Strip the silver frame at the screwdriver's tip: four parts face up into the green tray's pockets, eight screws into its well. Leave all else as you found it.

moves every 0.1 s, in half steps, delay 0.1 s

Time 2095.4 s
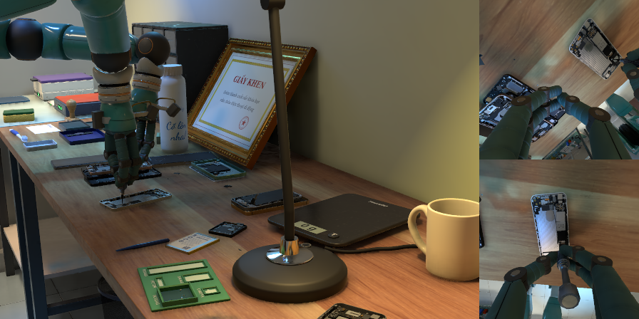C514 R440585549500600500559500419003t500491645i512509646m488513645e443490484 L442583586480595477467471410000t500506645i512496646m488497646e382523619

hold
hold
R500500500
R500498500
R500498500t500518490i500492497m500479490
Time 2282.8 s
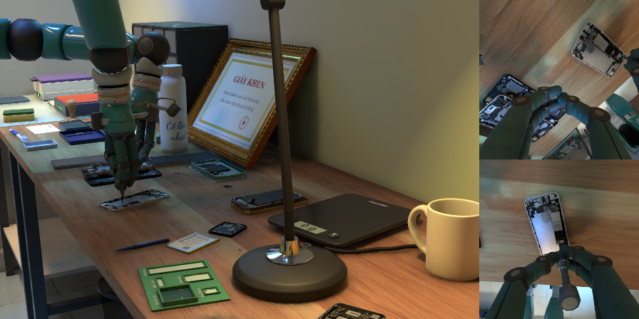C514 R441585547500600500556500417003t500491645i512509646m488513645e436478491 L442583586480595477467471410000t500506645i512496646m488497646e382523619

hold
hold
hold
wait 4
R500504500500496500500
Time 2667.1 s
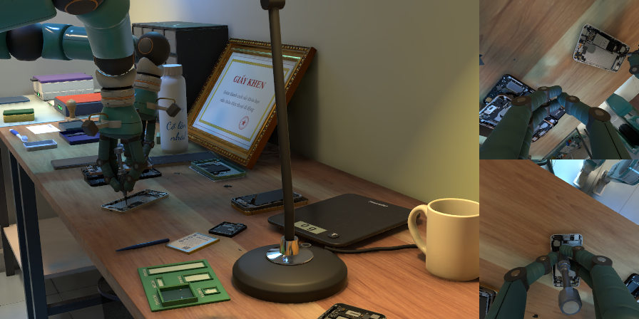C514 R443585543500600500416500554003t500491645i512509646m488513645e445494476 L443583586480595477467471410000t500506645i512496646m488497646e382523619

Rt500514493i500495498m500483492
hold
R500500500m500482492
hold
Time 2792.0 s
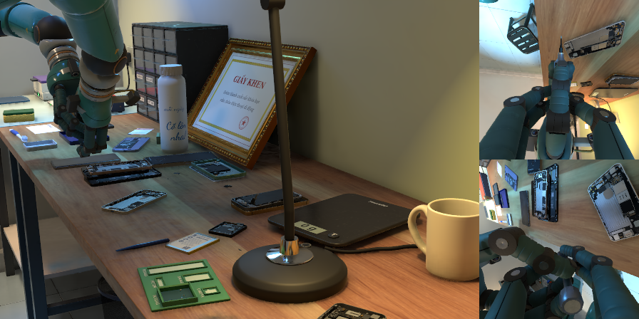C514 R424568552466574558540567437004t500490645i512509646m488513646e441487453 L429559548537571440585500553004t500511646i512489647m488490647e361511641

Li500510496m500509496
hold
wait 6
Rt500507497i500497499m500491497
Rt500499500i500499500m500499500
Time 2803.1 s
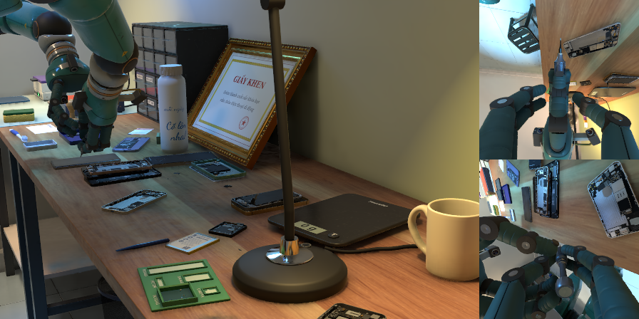C514 R425565550460572557539569439005t500489645i512511646m488511646e441490450 L428556550538571440585500553040t500529646i512472647m488472647e359509642

L477460532
L479460534
L481462532
L483464529
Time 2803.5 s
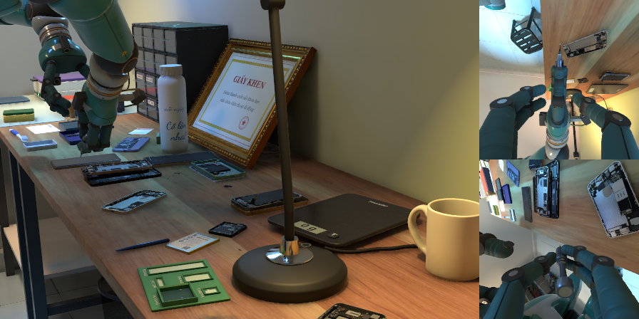C514 R425565550460572557539569439005t500489645i512511646m488511646e441490450 L423546558538571440585500553040t500529646i512472647m488472647e349505647

L485474523
L494488511
hold
hold
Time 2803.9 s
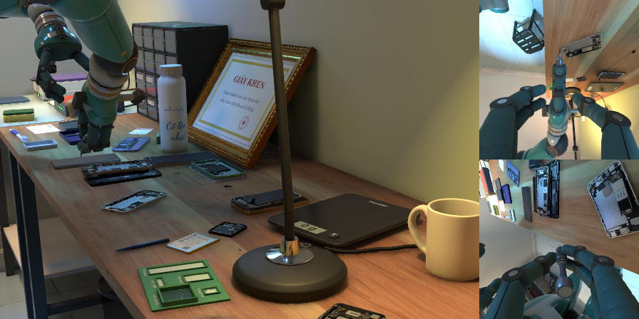C514 R425565550460572557539569439005t500489645i512511646m488511646e441490450 L421543561537571440585500553040t500529646i512472647m488472647e346503648

hold
hold
R508502499491490495500t500515494m500488495 L503502506504514501500t500495500i500505500m500504500
R518502497484480488500 L504506512508528501500i500506500m500505500e517506493
R522502498479478483500 L506508513510534500500t500494500m500505500
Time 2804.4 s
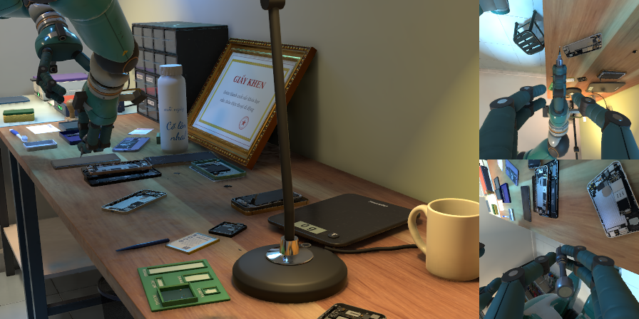C514 R426566549459575552543566438005t500489645i512511646m488511646e442489453 L421543562533572439588500547036t500527646i512474647m488474647e347504648

R520502497481478483500 L504506512510534498500t500494500i500506500m500505500
R517502495481476483500 L504506512510536498500t500495500i500506500m500505500
R519502495483476481500 L504506512510536498500t500494500i500506500m500505500
R520502497483476481500 L504506512510534496500t500495500i500506500m500505500
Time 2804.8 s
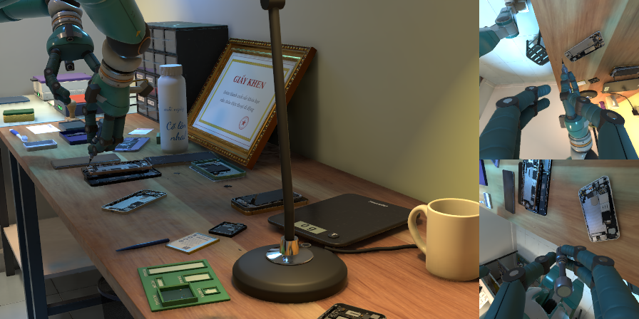C514 R431567548462586534562550440005t500489645i512511646m488511646e442485462 L422545565517577438597496522023t500520646i512481647m488480647e353507645

R520504497485478480500 L504506512512534496500t500495500i500506500m500505500
R517504495484478478500 L504508512512534496500t500495500i500506500m500505500
R517504495486478478500 L506506509509534494500t500495500i500506500m500505500
R517502495486476478500e490478536 L504506512509536494500t500495500i500506500m500505500
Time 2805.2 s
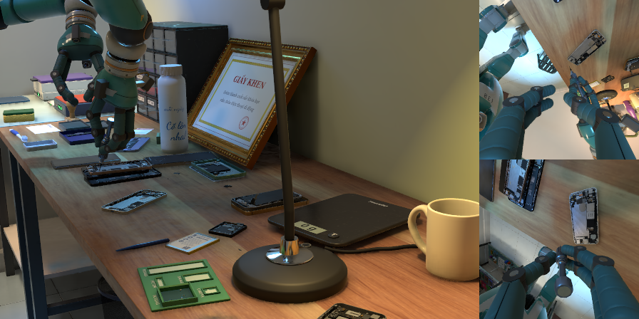C514 R435568547470594519576535445005t500489645i512511646m488511646e441482468 L422546567505580441600493500012t500515646i512487647m488485647e357508643

R517504495488476478500e488476536 L504506512509536494500t500495500i500506500m500505500
R515504495488476478500e489480530 L504506510509534492500t500495500i500506500m500505500
R515506495490478475500 L504506510509534492500t500495500m500505500
R513508496490478475500 L504508510509534492500i500502499m500505500
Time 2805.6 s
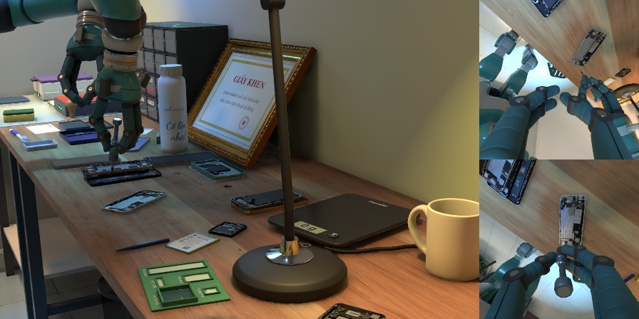C514 R439569545486599505590515460005t500489645i512511646m488511646e438477476 L423547570493585447595489470000t500508646i512494647m488491647e364509638

R512510496492478477500 L504506512507534491500t500497499i500503499m500502499
R512524496495486485500 L504506512507534491500t500494497i500505497m500504498
R510538496499494492500 L504506510507534491500t500491496i500507497m500506497
R508544497 L504508510505534491500t500490495i500508496m500507497
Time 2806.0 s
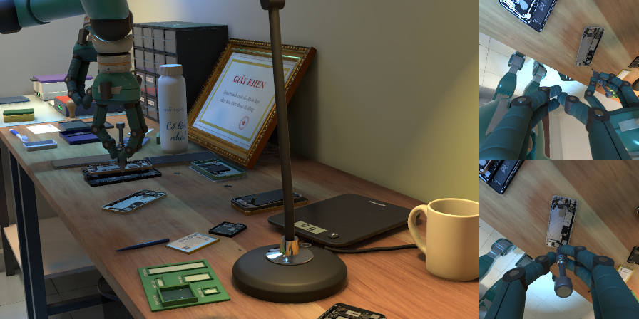C514 R442573544499600500596501471005t500489645i512511646m488511646e438477480 L423549572486588454583486446000t500505645i512496646m488495646e368509635

R504540499 L504508510505534491500t500498499i500502499m500501500
R500524502500500500500 L502506510504536489500
L502506510504536489500
L504506510502534489500e511496490
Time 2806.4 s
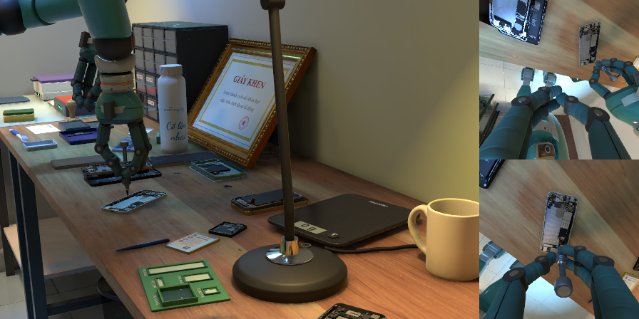C514 R443580544500600500596500472005t500489645i512511646m488511646e439480482 L424550575481590462565482426000t500504645i512496646m488495646e371510633

L504508510502534489500e507496493
L504508510502534489500
L503508508500534490500
L503508508498534490500
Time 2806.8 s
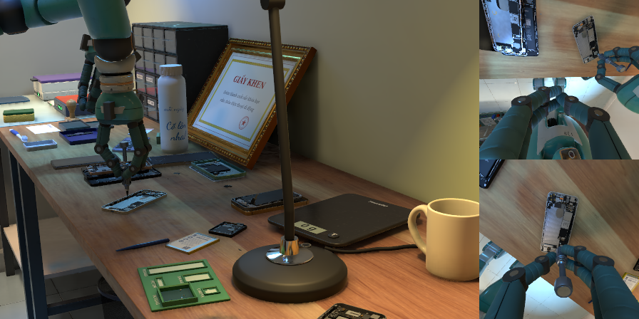C514 R443580544500600500596500472005t500489645i512511646m488511646e439480482 L424552576479592468546480413000t500504645i512496646m488495646e372509632

L503508508500534488500
L503508508500534488500
L503508508498536490500
L503508508496536490500
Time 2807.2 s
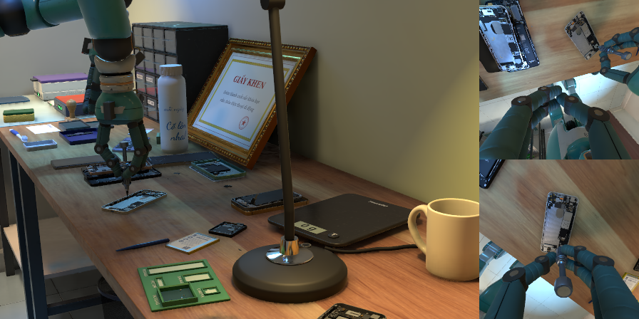C514 R443580544500600500596500472005t500489645i512511646m488511646e439480482 L425554578479594473517477404000t500504645i512496646m488495646e373511630

L503508506496534490500
L503508506496534488500
L503508506494534489500
L505510507494534491500
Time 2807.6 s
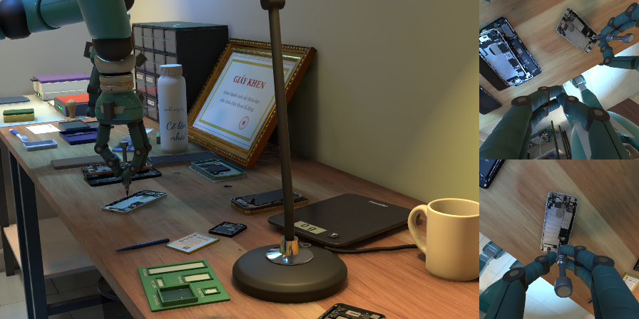C514 R443580544500600500596500472005t500489645i512511646m488511646e439480482 L426555580480595476490474404000t500504645i512496646m488495646e373512630

L507514507495532493500
L516528510495526495500
L527548514497516494500
L538568508499508496500
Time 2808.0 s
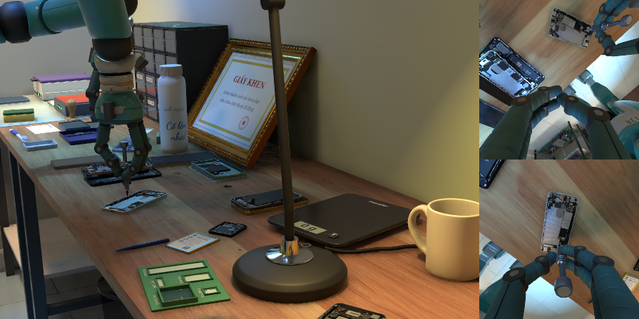C514 R443580544500600500596500472005t500489645i512511646m488511646e439480482 L429560582480595477469471410000t500504645i512496646m488495646e375516629

L546580498
L547582492500500500500
L545576491
Rt500515493i500489496m500487494 L537560492
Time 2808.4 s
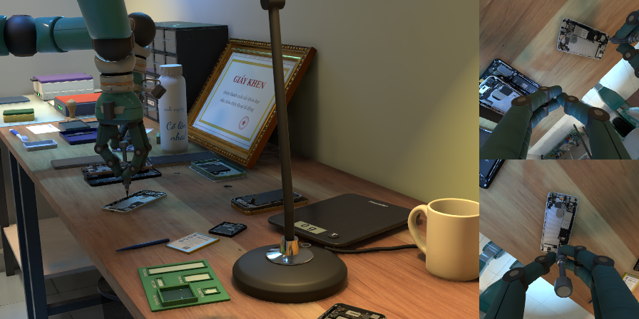C514 R443580544500600500596500472005t500489645i512511646m488511646e439480482 L438577582479595477466471410000t500504645i512496646m488495646e381524620

L527544493
L513524496
L504508499
L500500500
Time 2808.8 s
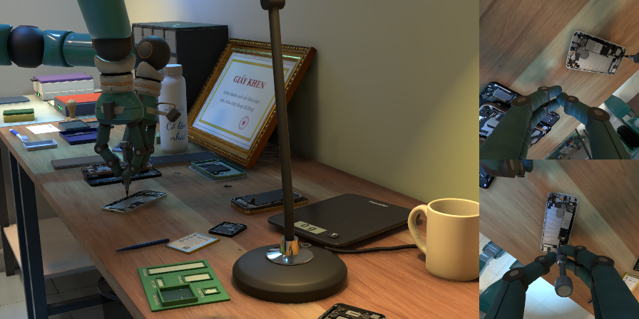C514 R443580544500600500596500472005t500489645i512512647m488511646e439479482 L443585580480595477466471410000t500504645i512496646m488495646e383527616

hold
hold
Re508514489
R500502498e519536479
R500502498e522548474
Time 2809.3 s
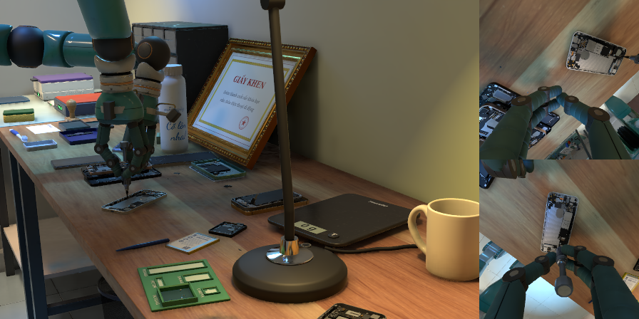C514 R443579544500600500596500472005t500489645i512512647m488511646e440481481 L443585581480595477466471410000t500504645i512496646m488495646e383527616

Re522554474
Re520556474
R500498498500500500500e517552479
Re515556483
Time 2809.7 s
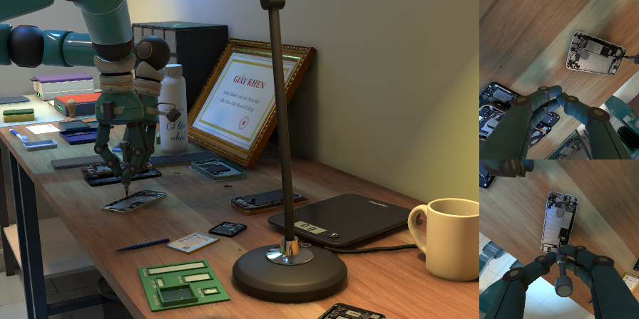C514 R443580544500600500596500472005t500489645i512511647m488511646e445495474 L443585580480595477466471410000t500504645i512496646m488495646e383527616

R500498500500500500500e512554484 Le500496500
Re514572484
R502504498t500516492i500488495e510568486
Rt500515493i500489496e506560489
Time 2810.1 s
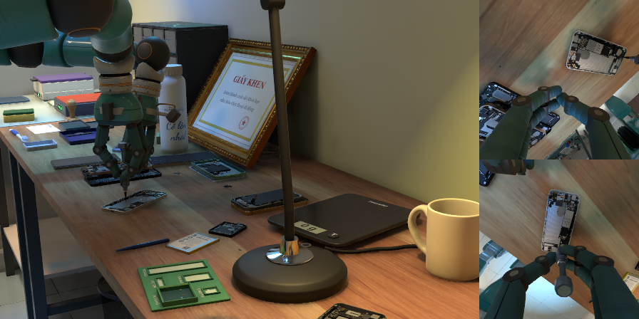C514 R442580544500600500596500472005t500489645i512511647m488511646e447503472 L443585581480595477466471410000t500504645i512496646m488495646e383527616

hold
Re500518500
hold
hold
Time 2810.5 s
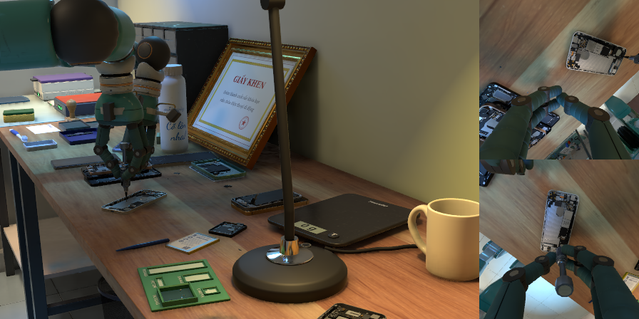C514 R443579544500600500596500472005t500489645i512512647m488511646e448512470 L443584581480595477466471410000t500504645i512496646m488495646e383526616

hold
R500500500500538500500
R500498500500574500500
R502500500500590500500t500516492i500487495
